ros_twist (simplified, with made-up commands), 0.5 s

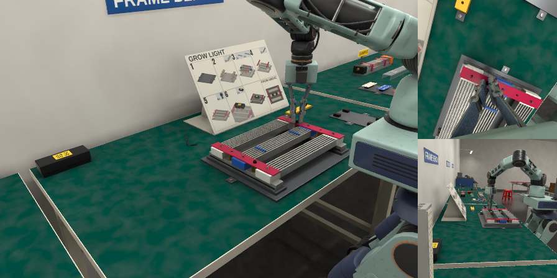R 419 -91 878, 0 1 -100, -77 -63 -1, 8. Base. Camera -203 784 1302, 71 -56 -43, -64 -77 -5

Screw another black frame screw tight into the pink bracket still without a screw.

twist: {linear: {x: 0.000, y: -0.001, z: 0.000}, angular: {x: 0.00, y: 0.01, z: -0.01}}
gripper: {position: 0.018}
cmd_vel: {linear: {x: 0.000, y: 0.000}, angular: {z: 0.000}}
